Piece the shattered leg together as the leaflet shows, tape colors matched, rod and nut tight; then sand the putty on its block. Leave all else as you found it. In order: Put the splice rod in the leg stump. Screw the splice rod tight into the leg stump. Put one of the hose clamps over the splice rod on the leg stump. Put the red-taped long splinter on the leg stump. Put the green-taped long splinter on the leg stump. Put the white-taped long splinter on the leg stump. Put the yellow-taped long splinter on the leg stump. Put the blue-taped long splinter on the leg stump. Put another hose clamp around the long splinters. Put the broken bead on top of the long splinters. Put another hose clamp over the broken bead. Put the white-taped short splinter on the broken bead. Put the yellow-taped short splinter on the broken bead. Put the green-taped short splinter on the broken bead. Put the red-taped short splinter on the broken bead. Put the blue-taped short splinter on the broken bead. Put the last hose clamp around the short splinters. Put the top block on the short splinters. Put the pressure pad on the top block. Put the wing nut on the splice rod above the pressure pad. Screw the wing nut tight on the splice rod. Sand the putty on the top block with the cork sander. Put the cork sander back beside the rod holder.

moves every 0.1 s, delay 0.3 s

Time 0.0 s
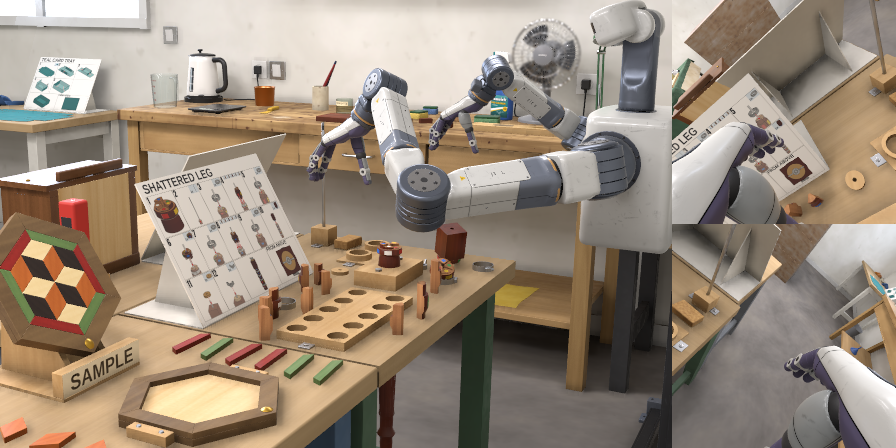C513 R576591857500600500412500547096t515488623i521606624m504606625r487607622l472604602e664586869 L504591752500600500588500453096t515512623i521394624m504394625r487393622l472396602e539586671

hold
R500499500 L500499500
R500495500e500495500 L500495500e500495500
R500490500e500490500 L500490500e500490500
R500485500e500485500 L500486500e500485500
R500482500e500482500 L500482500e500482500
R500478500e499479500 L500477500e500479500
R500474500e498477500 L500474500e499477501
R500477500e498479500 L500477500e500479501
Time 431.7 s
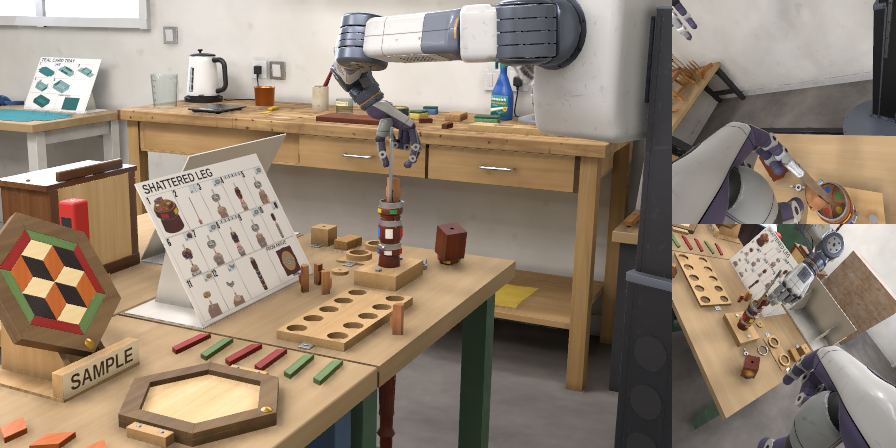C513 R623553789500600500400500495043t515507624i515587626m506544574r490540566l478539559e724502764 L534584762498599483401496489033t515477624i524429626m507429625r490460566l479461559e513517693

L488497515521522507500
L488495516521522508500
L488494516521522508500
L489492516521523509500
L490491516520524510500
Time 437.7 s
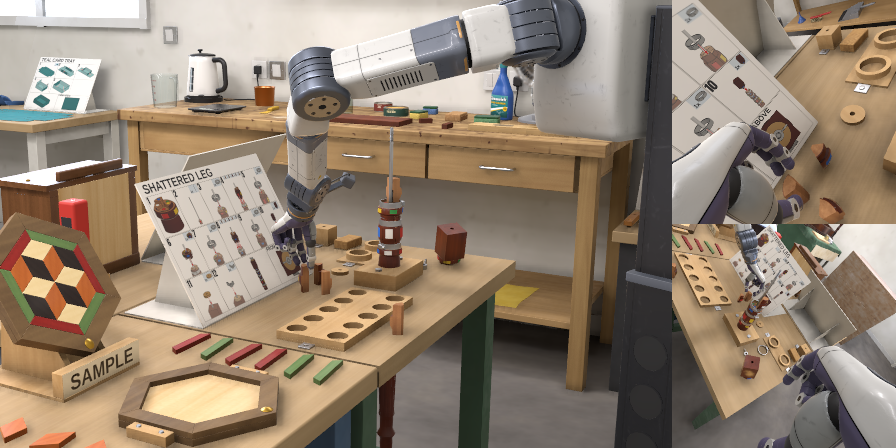C513 R623553789500600500400500495043t515507624i515587626m506544574r490540566l478539559e723501764 L484633732516598510551500414028t515475624i524432626m507431626r490460566l479461559e493533644

hold
hold
Lt500496501i500506500m500506500
hold
Lt500495500i500506500m500506500
Lt500494500i500506500m500506500
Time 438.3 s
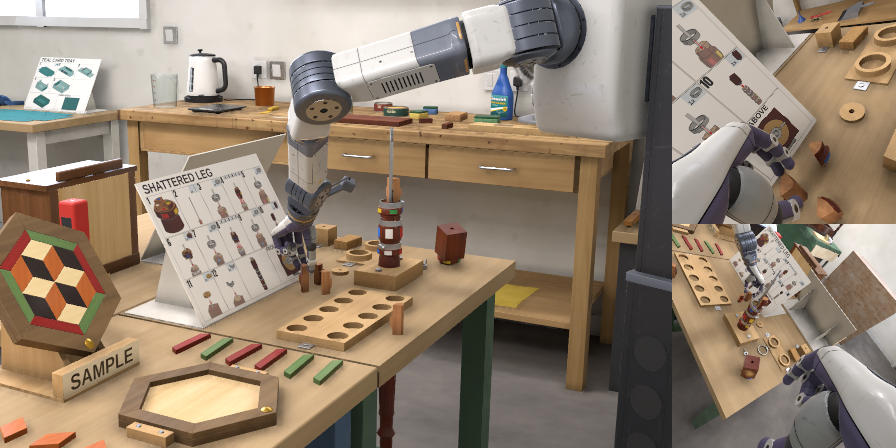C513 R623553789500600500400500495043t515507624i515587626m506544574r490540566l478539559e723501764 L484634732516598510551500414029t515475624i524432626m507431626r490460566l479461559e493534644

Lt500494500i500506500m500506500
Lt500495500i500506500m500506500
Lt500500499i500507499m500501499
Li500507499
Lt500492498i499502499m499505498
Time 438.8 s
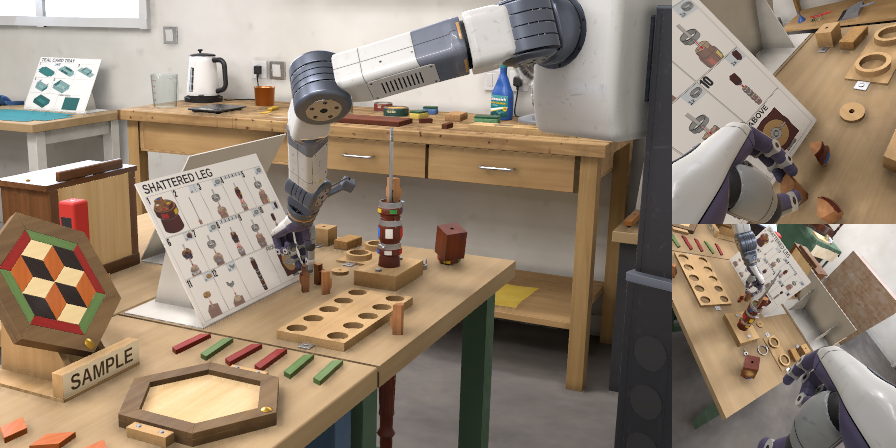C513 R623553789500600500400500495043t515507624i515587626m506544574r490540566l478539559e723501764 L484634732516598510551500414013t515469625i524441626m507440626r490460566l479461559e493534644

Lt501486497i499501499m499507498r500500497l500500498
Lt501488497i499500499
Lt501491498i499502499r500500497l501500497
Lt500492498i499503499r500500497
Li499504499r500500497l501499498
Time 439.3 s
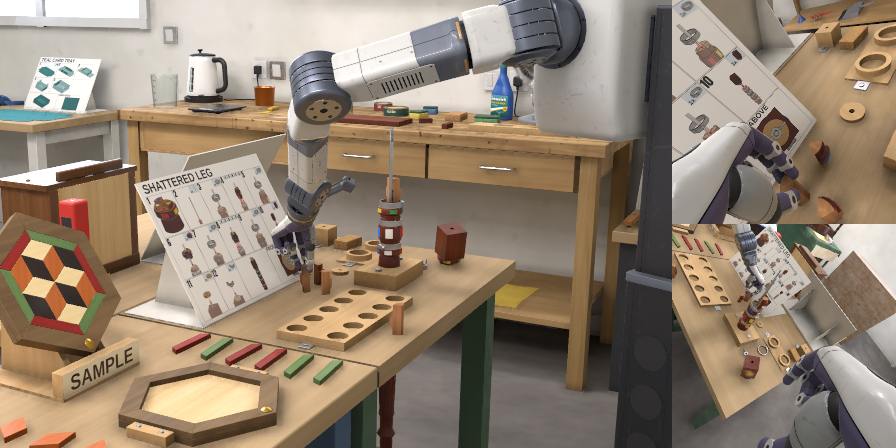C513 R623553789500600500400500495043t515507624i515587626m506544574r490540566l478539559e723501764 L484634732516598510551500414010t515467625i524445626m506440626r490460565l478461558e493534644

Lt500491498r500500497l500500498
L500499500l500500498
L500495500m500507497r500499498l500499498
L500491500
L500490500t500490497l500499499
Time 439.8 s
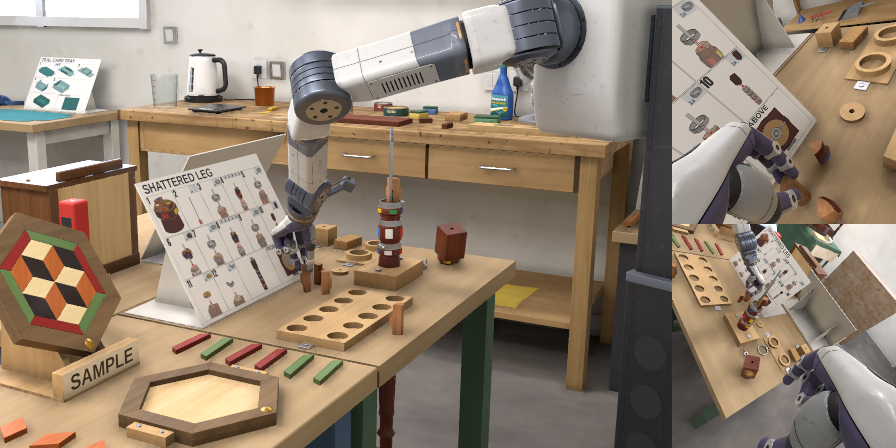C513 R623553789500600500400500495043t515507624i515587626m506544574r490540566l478539559e723501764 L484634732516598510551500414010t515467625i524445626m506441626r491460560l479460555e493534644

L500492500r499499499l500499499
L500496500m500508497
Lr499499498
L500500500l500500499
Lm500507497r500499499
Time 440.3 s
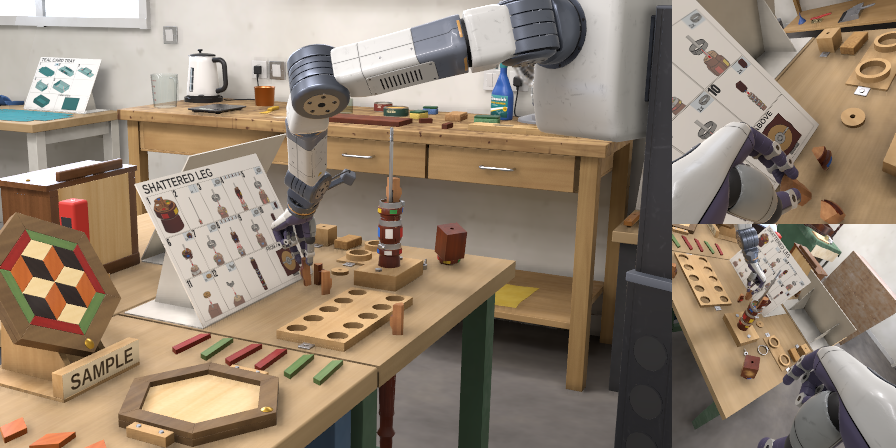C513 R623553789500600500400500495043t515507624i515587626m506544574r490540566l478539559e723501764 L484630732516598510551500414009t515467625i524445626m506441626r490459558l479459553e493531643

Lt499489497r500499499
L500496500m499508497
L500490500
L500487500
L500489500
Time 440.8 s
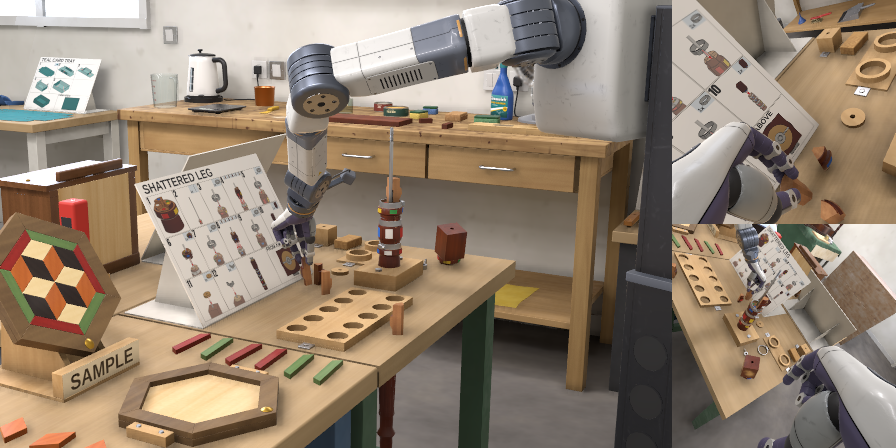C513 R623553789500600500400500495043t515507624i515587626m506544574r490540566l478539559e723501764 L484630732516598510551500414010t515467625i524445626m507440627r490457557l478459552e492531643

L503490503499499500500
L509489508499497499500
L516485514498494498500
L523480518497492497500e500495511
L527474521497491497500e500492515
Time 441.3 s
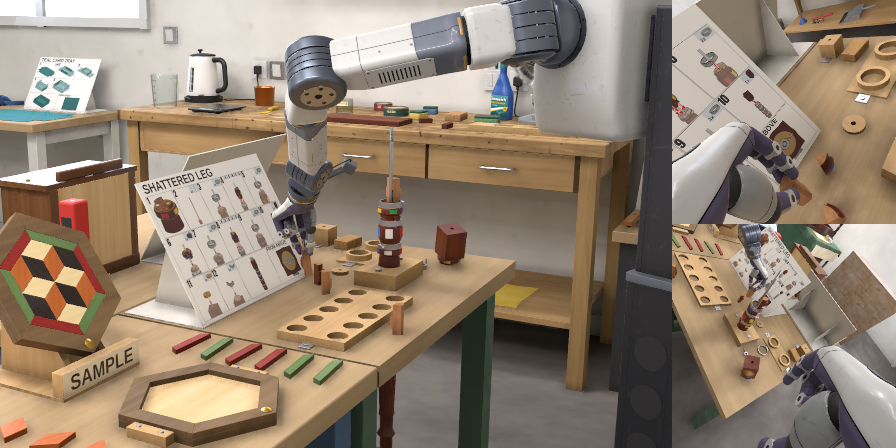C513 R623553789500600500400500495043t515507624i515587626m506544574r490540566l478539559e723501764 L485624733516598509552499415009t515467625i524445626m506440627r490457556l478459551e492527641

L529470520497490498500e500490515
L530468518497490499500e500489514
L529466516498490500500m500509496l500500499
L528465514498490501500
L526466511499490501500
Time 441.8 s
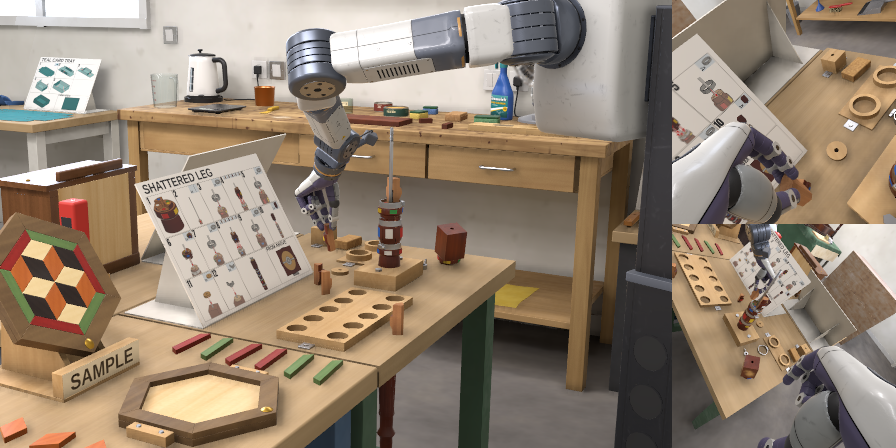C513 R623553789500600500400500495043t515507624i515587626m506544574r490540566l478539559e723501764 L498612742519598508565493424009t515467625i524445626m506440627r490457556l478459551e492524646

L523469507500491502500
L519471505500492502500
L516475503500493502500
L513479502500494502500
L510484500501495502500
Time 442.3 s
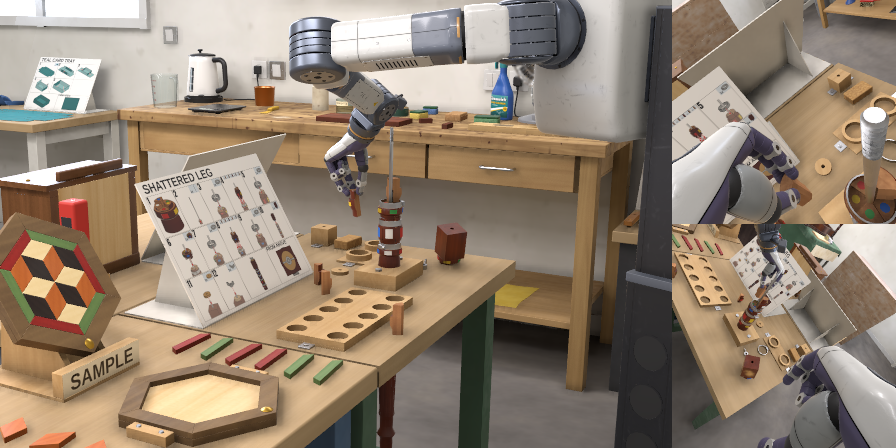C513 R623553789500600500400500495043t515507624i515587626m506544574r490540566l478539559e723501764 L511595748515598509577494437009t515467625i524445626m506441627r490457556l478459551e492519654

L508487500501496501500
L508492501
L509498503500499500500
L510503505
L511505506
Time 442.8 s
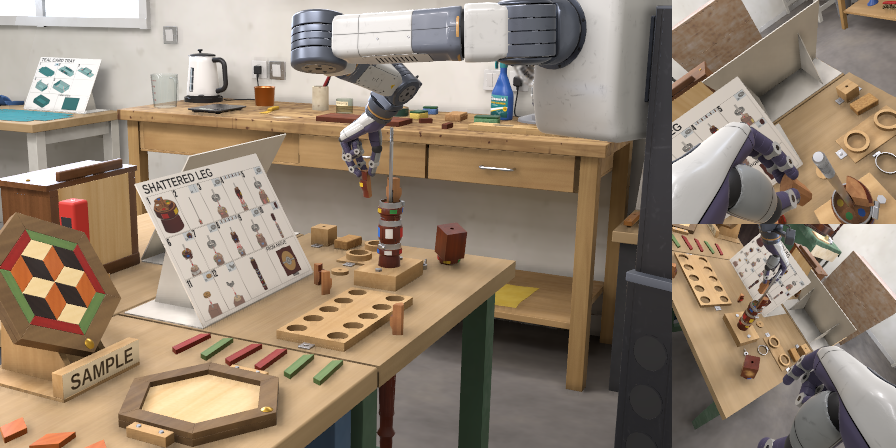C513 R623553789500600500400500495043t515507624i515587626m506544574r490540566l478539559e723501764 L516586748511599512583497444009t515467625i524445626m506441627r490457556l478459551e493516658

L511505506
L511505505
L510505505
L507504504
L504502502
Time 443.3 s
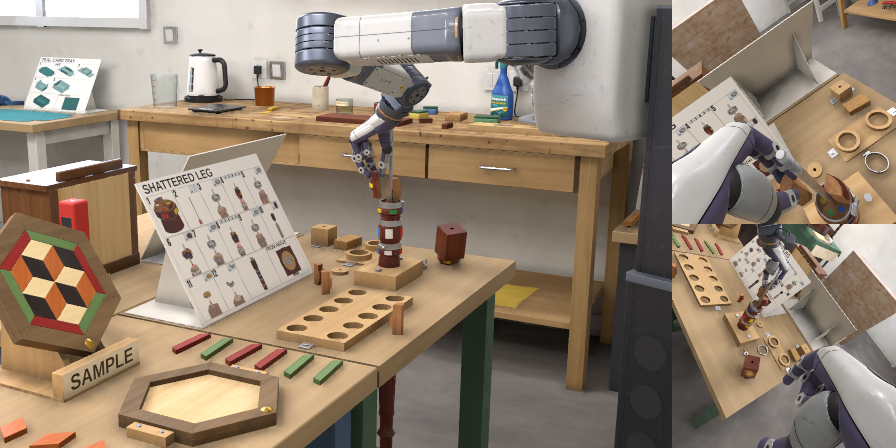C513 R623553789500600500400500495043t515507624i515587626m506544574r490540566l478539559e723501764 L522587751511599512583497445009t515467625i524445626m506441627r490457556l478459551e494517662

L502501501
L501500500
hold
hold
L501500500500502501500
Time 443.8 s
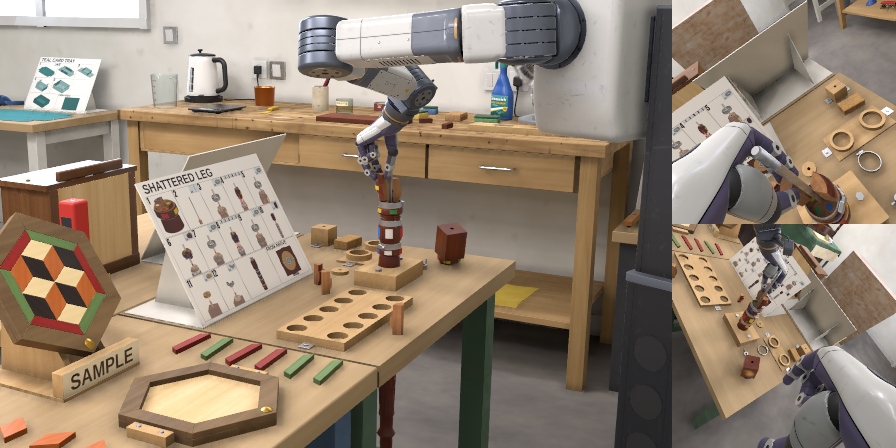C513 R623553789500600500400500495043t515507624i515587626m506544574r490540566l478539559e723501764 L525588752511599512583497445009t515467625i524445626m506441627r490457556l478459551e496518665

L502500500499504501500
L502501501499504501500
L502501501
L502500501
L502500501
L501501500
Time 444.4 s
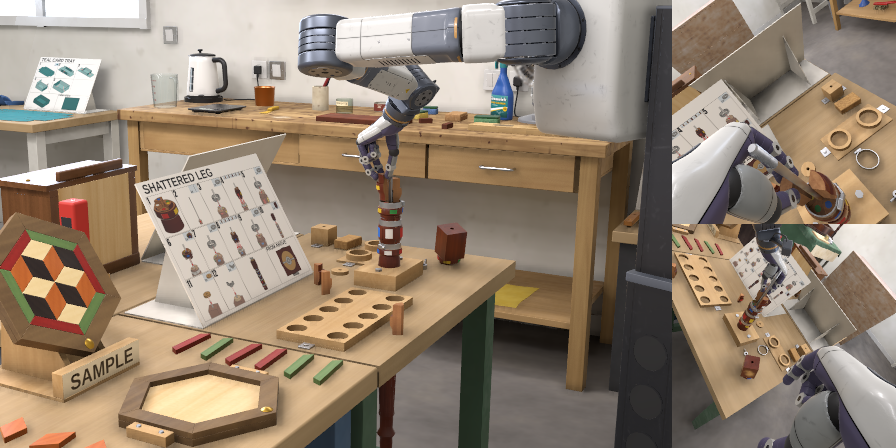C513 R623553789500600500400500495043t515507624i515587626m506544574r490540566l478539559e724501764 L525588752510599511581498441009t515467625i524445626m506441627r490457556l478459551e496518666

L501502500t501490498
L500503500
L500503500
L500503500
L500502500
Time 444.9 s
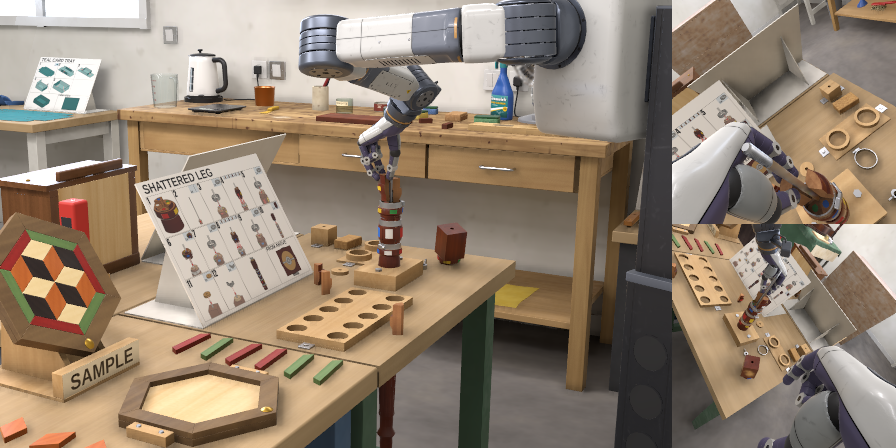C513 R623553789500600500400500495043t515507624i515587626m506544574r490540566l478539559e724501764 L526589753510599511581498441009t515467625i524445626m506441627r490457556l478459551e496518666

L499501500
L498500499
hold
L498500499
L498500499
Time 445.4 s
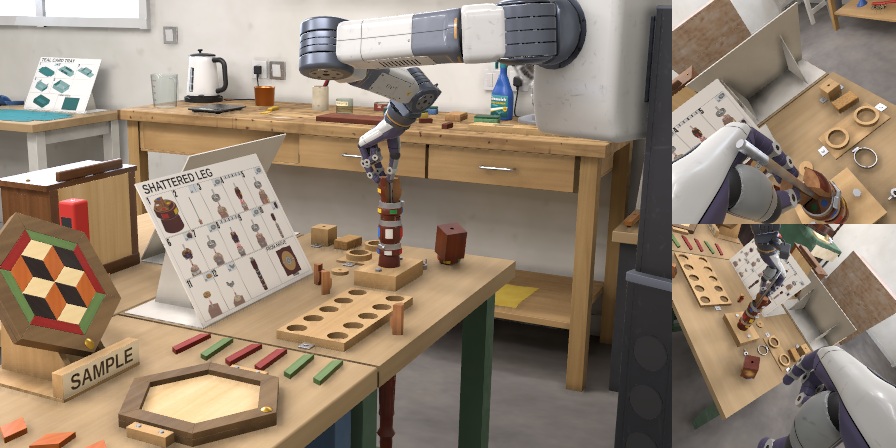C513 R623553789500600500400500495043t515507624i515587626m506544574r490540566l478539559e724501764 L526590753510599511581498441009t515467625i524445626m506441627r490457556l478459551e496519666

L498500499
hold
hold
L500501500
L500503500t499490497m500510495
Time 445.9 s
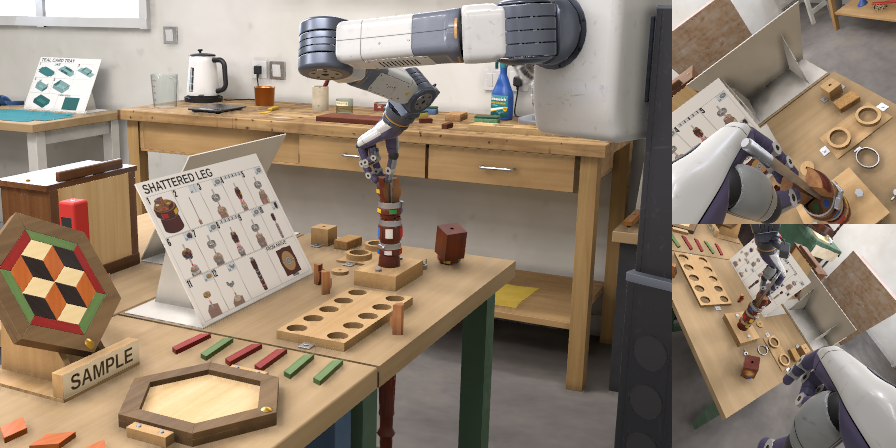C513 R623553789500600500400500495043t515507624i515587626m506544574r490540566l478539559e724501764 L525590752510599511581498441009t515467625i524445626m506441627r490457556l478459551e496519665

L500504500
L500503500
L500502500
L501502501
L502502501
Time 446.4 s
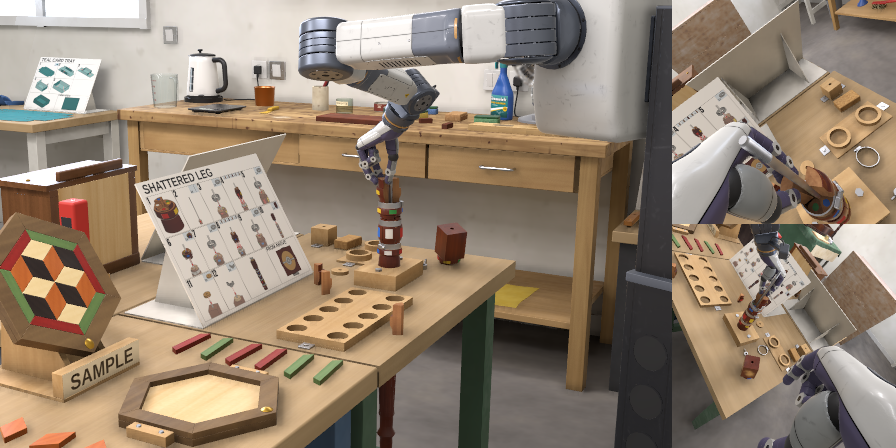C513 R623553789500600500400500495043t515507624i515587626m506544574r490540566l478539559e724501764 L525591752510599511581498441009t515467625i524445625m507441627r490457556l478459551e496519665

L502502501
L502502501
L501503501i500501500m499508496e501498503
L501503500
L501503500
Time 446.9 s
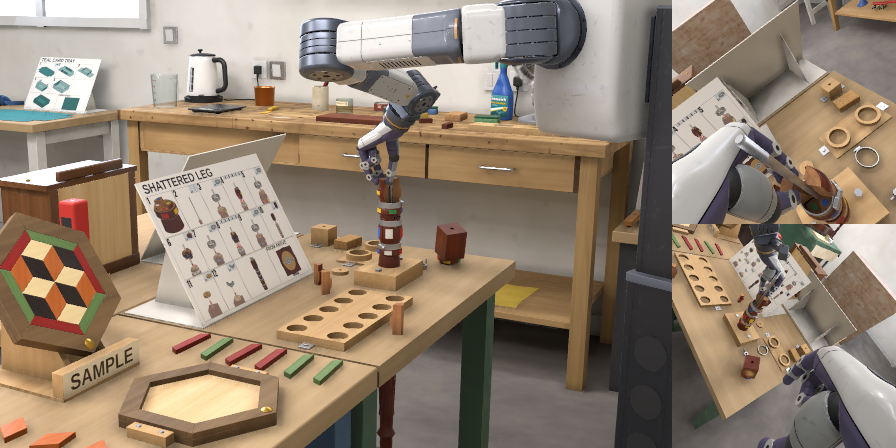C513 R623553789500600500400500495043t515507624i515587626m506544574r490540566l478539559e723501764 L526591752510599511581498441009t514468625i523446625m507441626r490457556l478459551e496519666

hold
hold
L500500500
L500498500
L500496501t501488497
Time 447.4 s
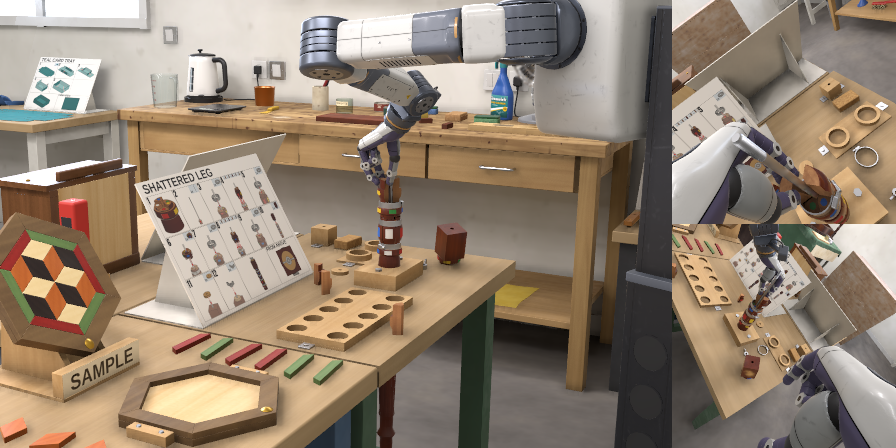C513 R623553789500600500400500495043t515507624i515587626m506544574r490540566l478539559e724501764 L526592752510599511581498441009t514468625i524446626m506441626r490457556l478459551e496519667

L500494501t501491497m500507497l501500501
L501493500r500500501
L501495500l501500502
L500497500t500491498r500501501
hold
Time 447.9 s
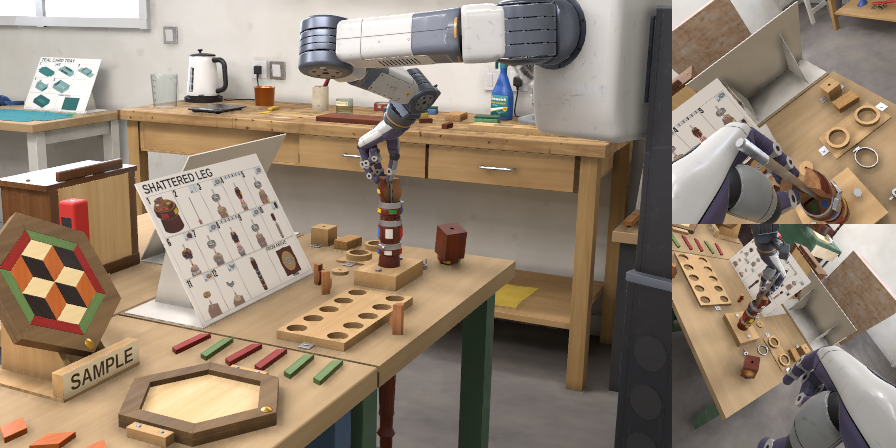C513 R623553789500600500400500495043t515507624i515587626m506544574r490540566l478539559e724501764 L526590753510599511581498441009t515468625i524445626m506441626r490457556l478459551e496518666

hold
hold
L498500500499500498500
L496500500497500497500
L497500501
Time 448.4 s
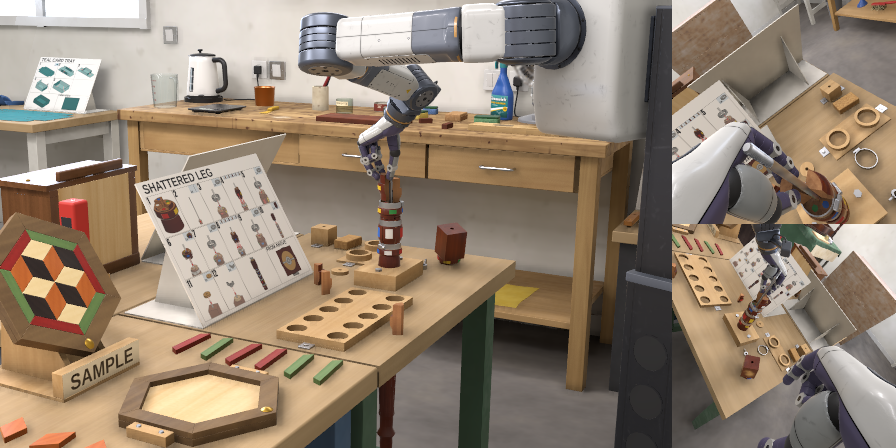C513 R623553789500600500400500495043t515507624i515587626m506544574r490540566l478539559e724501764 L526589753510599511581498441010t515468625i524445626m506441626r490458558l478459553e496517666

L500500501
L502500501
L502501501
hold
L501502500
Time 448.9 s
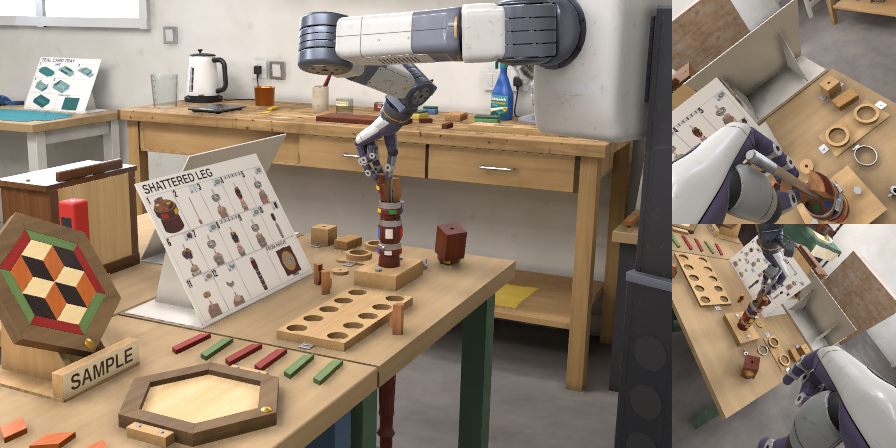C513 R623553789500600500400500495043t515507624i515587626m506544574r490540566l478539559e724501764 L525589753513599508581494441010t515468625i524445626m506441626r490458558l478459553e496517666

L501503500
L500503500
L500502500t501491498i499502499m500506498r500500501l500501501
L500502499
L499502499
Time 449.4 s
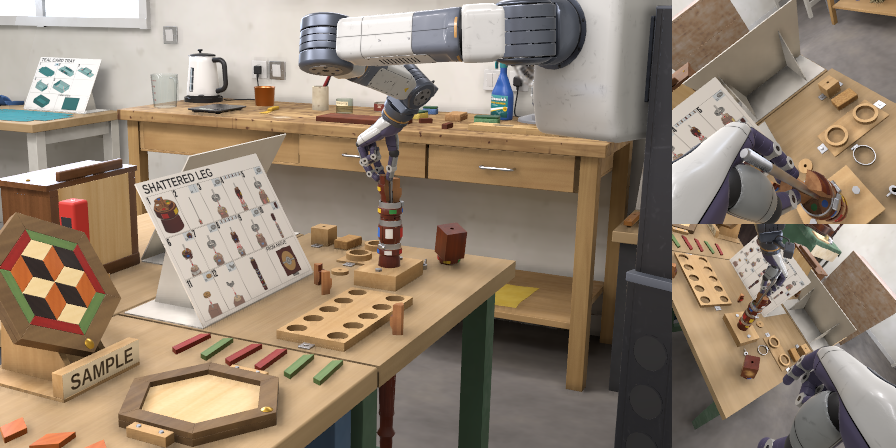C513 R623553789500600500400500495043t515507624i515587626m506544574r490540566l478539559e724501764 L526590753513599508581494441010t515468625i524445626m506441626r490458558l478459553e496517667

hold
L498500499
L498500499
L498500499m499508497r500500499l501499499
Lt500491497
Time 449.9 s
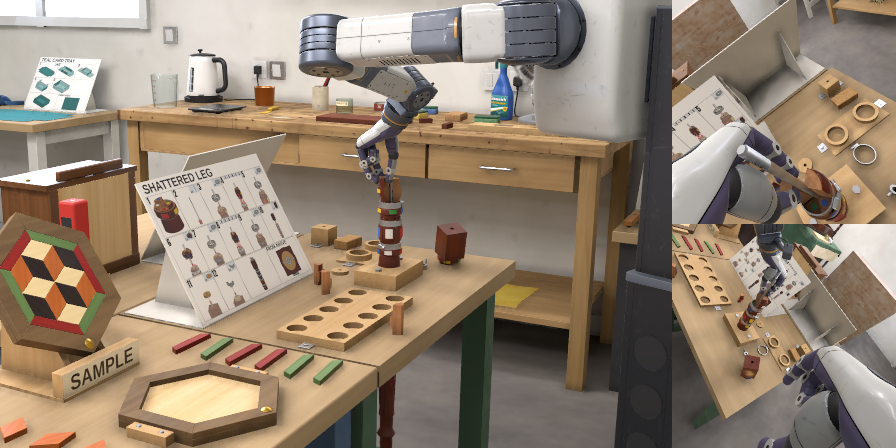C513 R623553789500600500400500495043t515507624i515587626m506544574r490540566l478539559e724501764 L525591753513599508581494441010t515468625i524445626m507441626r490458559l478460553e496518667

hold
L499500500t500490497m500507497
L499501500r500499499
L500503500i499503499
L500504500l500500499
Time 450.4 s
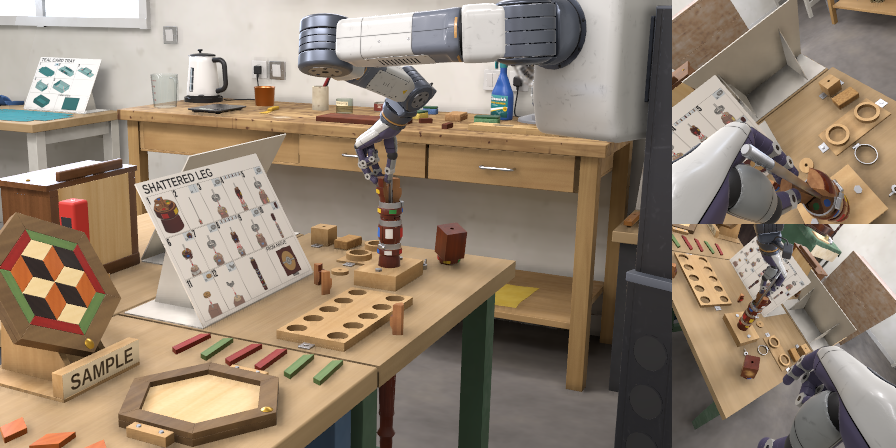C513 R623553789500600500400500495043t515507624i515587626m506544574r490540566l478539559e724501764 L525591752513599508581494441009t515468625i524445626m506441626r490458558l479459553e496518666

L500503500
L501502500
L502501501r500500499
L502501501
Lt500489497
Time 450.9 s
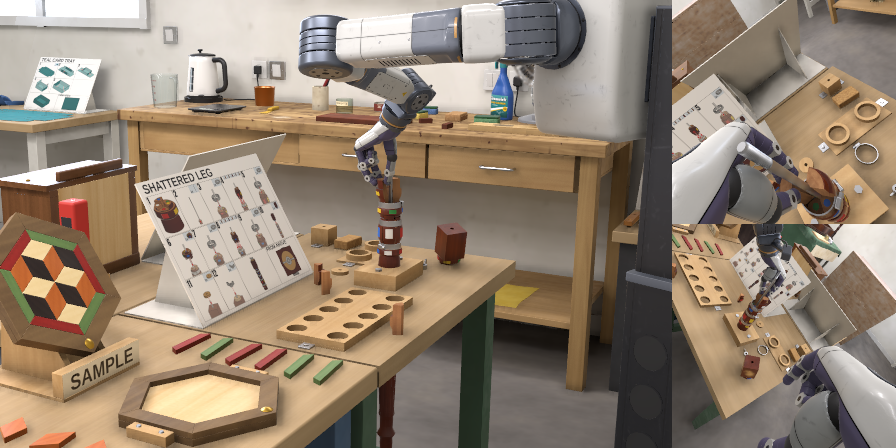C513 R623553789500600500400500495043t515507624i515587626m506544574r490540566l478539559e724501764 L525592752513599508581494441009t515467625i523445626m506441626r490457557l478459552e496518666

L501501501
hold
hold
L501501500
hold
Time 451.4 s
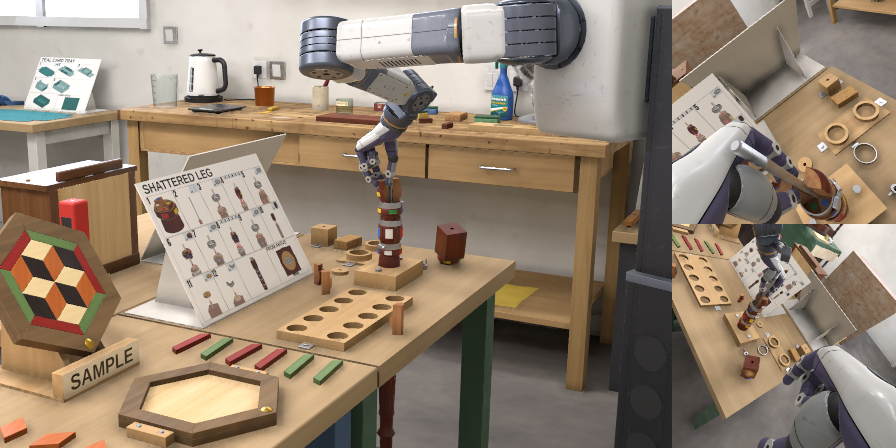C513 R623553789500600500400500495043t515507624i515587626m506544574r490540566l478539559e724501764 L525592753513599508581494441009t515467625i523445626m506441626r490457557l478459551e496519667

hold
hold
Lt500495499i500502500m500504499
Lt500501500i500501500m500501500
Lt500502500i500498500m500498500
Lt500503500i500496500m500496500
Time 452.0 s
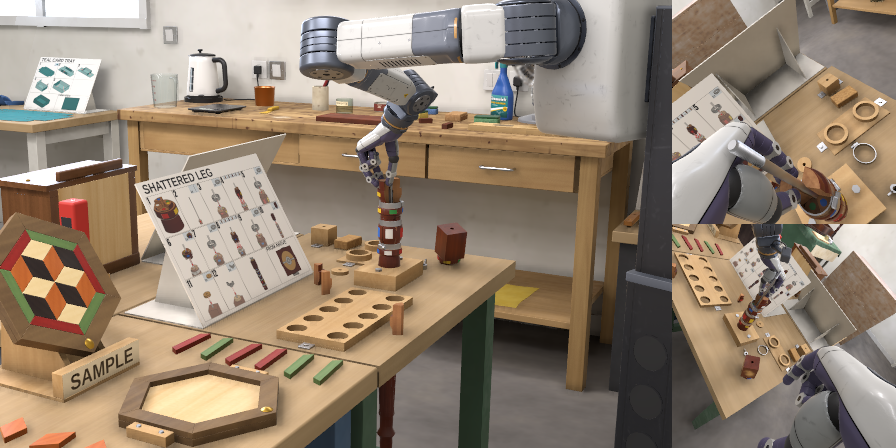C513 R623553789500600500400500495043t515507624i515587626m506544574r490540566l478539559e724501764 L526592753513599508581494441009t515467625i523445626m506441626r490457557l478459551e496519667

Li500496500
hold
Lt500499500i500496500r500502502l500501502
Lt500498500m500500499r500501504l500501503
L500498500m500501499l500501503
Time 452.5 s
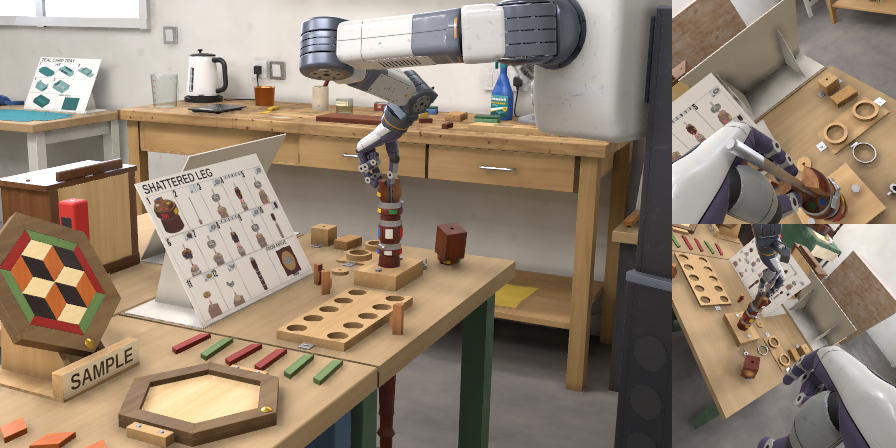C513 R623553789500600500400500495043t515507624i515587626m506544574r490540566l478539559e724501764 L526593753513599508581494441017t515471625i524441626m506437627r490457557l478459551e496519667

L500496500t500498499r500500502l501501506
L499493500r500501505
L500492500r500501505
L500493500
L500495500r500500502
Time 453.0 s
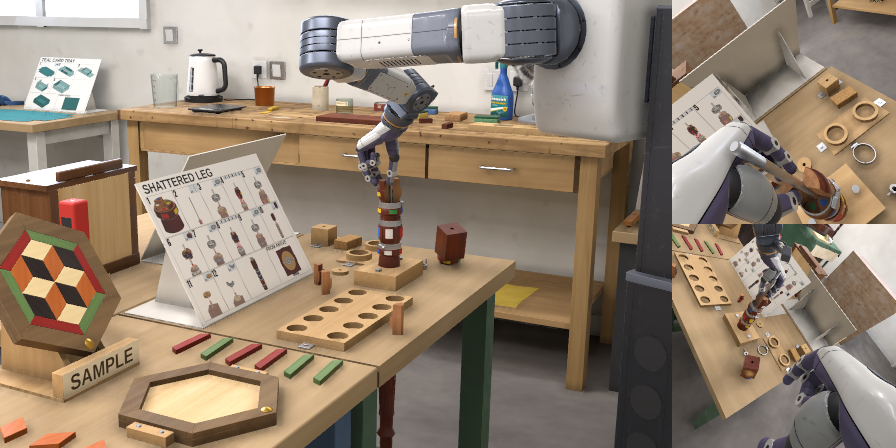C513 R623553789500600500400500495043t515507624i515587626m506544574r490540566l478539559e724501764 L526592753513599508581494441016t515469625i524438626m506438626r490459561l479461557e496518667

L500496500
hold
hold
hold
hold
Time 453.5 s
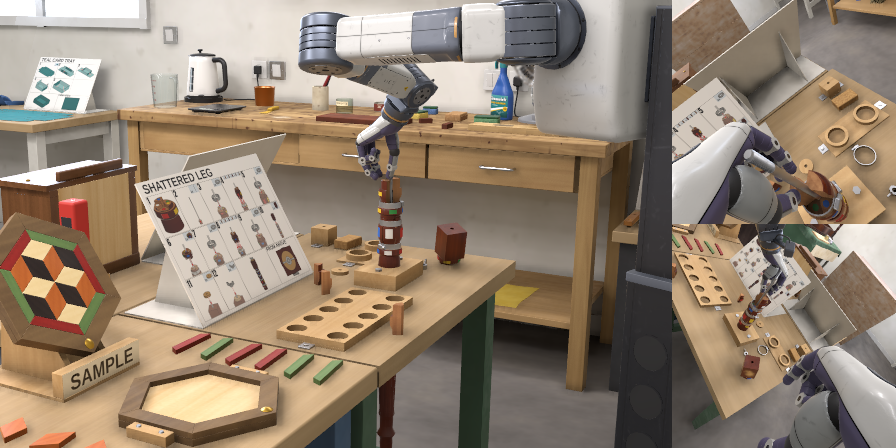C513 R623553789500600500400500495043t515507624i515587626m506544574r490540566l478539559e724501764 L526589753513599508581494441015t515468624i524438626m506438626r490460566l479461559e496517666

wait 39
L497497499
L493494497
L491492497
L492492497
L494494497
L495496498500499499500
L497497498501495496500
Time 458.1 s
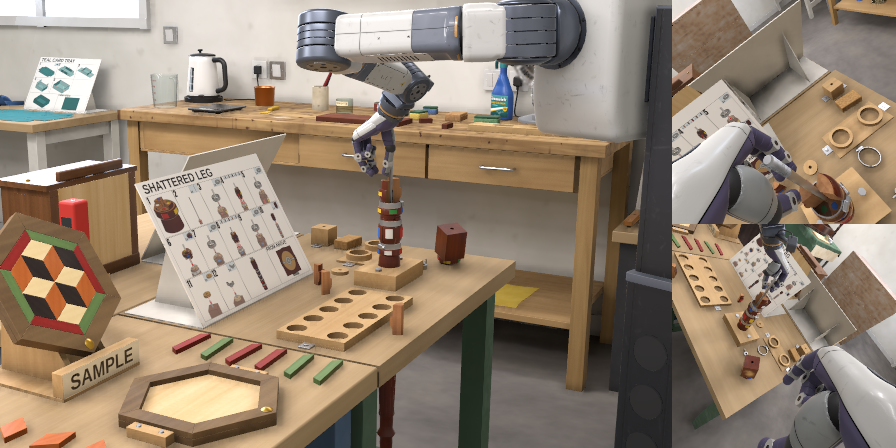C513 R623553789500600500400500495043t515507624i515587626m506544574r490540566l478539559e724501764 L523586752513599508581494441015t515468624i524438626m506438626r490460566l479461559e495515664

L498498497503490492500
L498499495505485488500
L496499494507480485500
L495498493507477483500
L495497492507475482500
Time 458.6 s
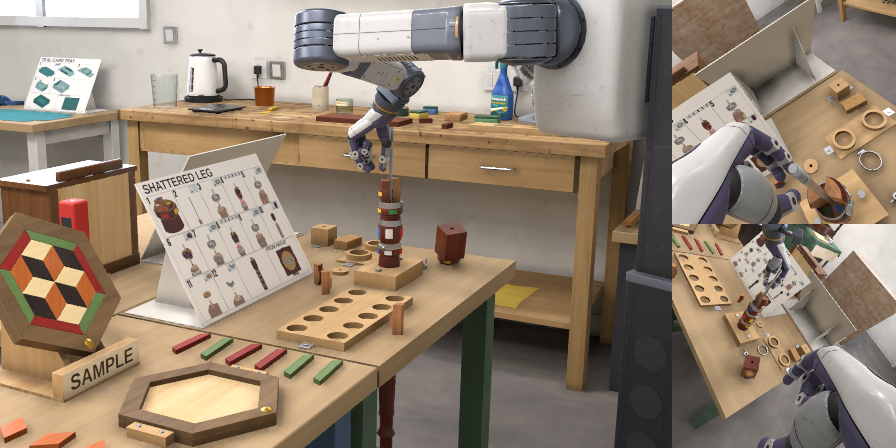C513 R623553789500600500400500495043t515507624i515587626m506544574r490540566l478539559e724501764 L521584751520597512585489449015t515468624i524438626m506438626r490460566l479461559e494515661

L494496492507474482500
L493496492506474483500
L491495492506474483500
L491496491506474482500e498504482
L491496490506474482500
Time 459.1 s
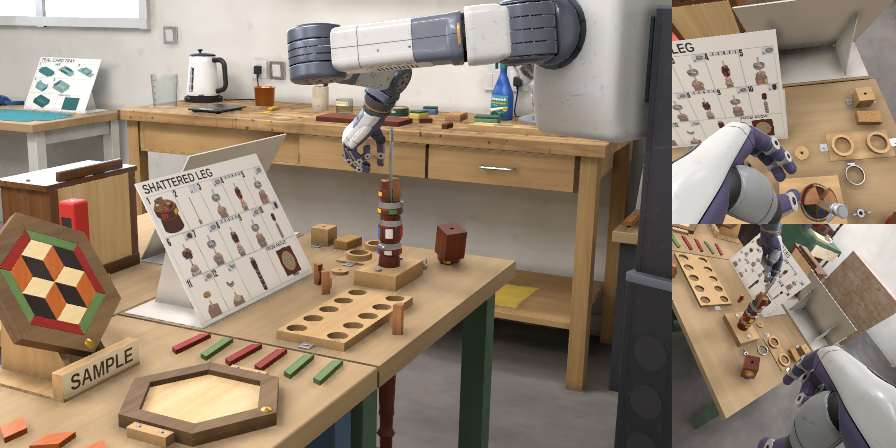C513 R623553789500600500400500495043t515507624i515587626m506544574r490540566l478539559e724501764 L519582748537585537593465486015t515468624i524438626m506438626r490460566l479461559e492520652

L490495489505474483500
L489495489504474483500
L489495489504473483500
L488495488504473484500
L488496487504473484500
